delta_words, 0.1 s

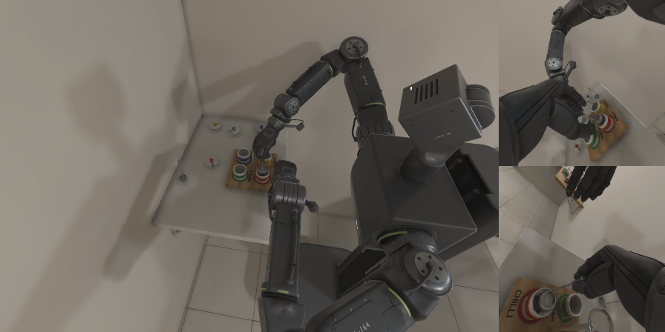R 56 636 578, -20 98 -7, -54 -17 -83, 3, tips 12 31 104, 17 46 106, 3 45 105, -10 41 102, -23 42 92. L 108 573 431, -11 92 38, -27 34 -90, 33, tips 13 -17 104, 18 -62 105, 3 -62 106, -10 -62 102, -23 -64 91. Camera 804, 1 77 64, 100 -1 0

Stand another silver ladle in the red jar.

R right 2 down 23 near 2 tipaway 2 tipleft 1 close 3t501503499i500497499m500499500r500501500 L right 0 open 1t500500500i500500500m500500500r500501500
